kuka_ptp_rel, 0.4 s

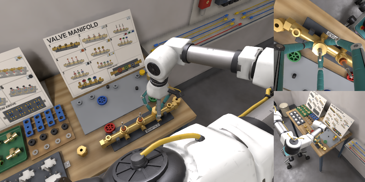R joints 48 84 -70 111 -102 71 108, 360 -401 66, 0 0 -100, -17 99 0, 31, tips 0 -22 199, 22 8 200, -16 13 199. Torso joints 511. Base. Camera 10 -193 769, 55 -20 -81, -38 -92 -3

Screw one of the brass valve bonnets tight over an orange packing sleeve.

PTP_REL {A1 0.23, A2 0.28, A3 0.24, A4 0.31, A5 0.36, A6 0.36, A7 0.50}
GRIP(36.4)
SET_thumb({thumb_x 0.0, thumb_y -12.7, thumb_z 3.0})
SET_index({index_x 19.5, index_y 6.5, index_z 4.9})
SET_middle({middle_x -12.7, middle_y 12.5, middle_z 4.4})
